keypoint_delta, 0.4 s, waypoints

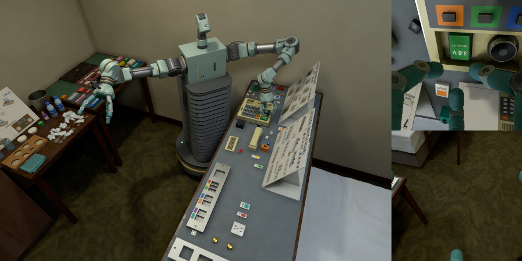R -478 746 844, -14 49 -86, -81 44 38, 142, tips 0 -82 147, 71 41 147, -71 41 147. L 402 1111 1219, 14 95 -27, -7 28 96, 31, tips 0 24 146, 22 -13 147, -18 -10 144. Base. Camera 1182, -4 71 70, 100 6 0

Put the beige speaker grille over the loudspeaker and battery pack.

R500500500t500500500m500500500 L500494500500502505500500497t500501501i500500500m495498502 B500500500
